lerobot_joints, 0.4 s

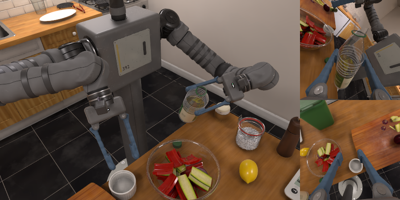R joints 126 71 -108 135 -135 100 -134, 482 -322 220, 56 -10 -82, -22 -97 -3, 52. L joints 47 23 -30 94 -100 118 -60, 431 18 198, -51 -81 -29, -77 28 57, 76. Camera 845 -486 728, -62 46 -63, 63 77 -6
{"right_j1.pos": 126.1, "right_j2.pos": 71.1, "right_j3.pos": -108.2, "right_j4.pos": 135.3, "right_j5.pos": -135.1, "right_j6.pos": 100.4, "right_j7.pos": -133.8, "right_grip.pos": 42, "left_j1.pos": 47.5, "left_j2.pos": 23.2, "left_j3.pos": -30.0, "left_j4.pos": 94.5, "left_j5.pos": -99.9, "left_j6.pos": 118.5, "left_j7.pos": -60.3, "left_grip.pos": 61}

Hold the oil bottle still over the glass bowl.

{"right_j1.pos": 126.1, "right_j2.pos": 71.1, "right_j3.pos": -108.2, "right_j4.pos": 135.3, "right_j5.pos": -135.1, "right_j6.pos": 100.5, "right_j7.pos": -133.8, "right_grip.pos": 42, "left_j1.pos": 40.8, "left_j2.pos": 28.9, "left_j3.pos": -22.2, "left_j4.pos": 104.0, "left_j5.pos": -98.4, "left_j6.pos": 112.0, "left_j7.pos": -70.1, "left_grip.pos": 58}
